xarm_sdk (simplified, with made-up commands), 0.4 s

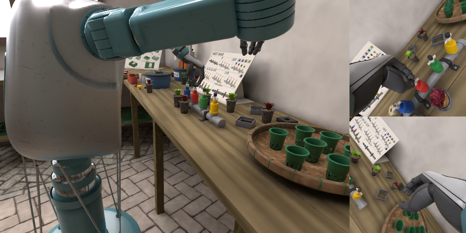R 519 -299 1052, 0 0 -100, 100 0 0, 26, tips 15 26 125, 23 67 125, 7 67 125. L 562 -2 893, 0 0 -100, -88 48 0, 2, tips 15 -37 124, 25 -54 125, 6 -53 125. Base. Camera -82 -720 1078, 56 76 -34, 81 -59 1
right.set_servo_cartesian([519.5, -299.0, 1052.0, 179.8, 0.1, 90.0])
right.set_gripper_position(232)
right.move_thumb(14.8, 26.1, 124.8)
right.move_index(23.5, 67.3, 125.4)
right.move_middle(6.6, 67.1, 125.3)
left.set_servo_cartesian([561.9, -2.0, 892.9, -179.9, 0.1, -118.8])
left.set_gripper_position(19)
left.move_thumb(15.1, -36.5, 123.6)
left.move_index(24.8, -54.1, 125.3)
left.move_middle(5.6, -53.2, 124.6)
base.move(0.0, 0.0, 0.0)

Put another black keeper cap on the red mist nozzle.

right.set_servo_cartesian([519.5, -298.9, 1051.9, 179.8, 0.1, 90.0])
right.move_thumb(14.6, 26.2, 124.8)
right.move_index(23.5, 67.4, 125.4)
right.move_middle(6.5, 67.2, 125.3)
left.set_servo_cartesian([562.8, -1.7, 890.9, -180.0, 0.1, -118.6])
left.set_gripper_position(36)
left.move_thumb(15.0, -35.1, 123.7)
left.move_index(24.6, -55.3, 125.3)
left.move_middle(5.6, -54.3, 124.8)
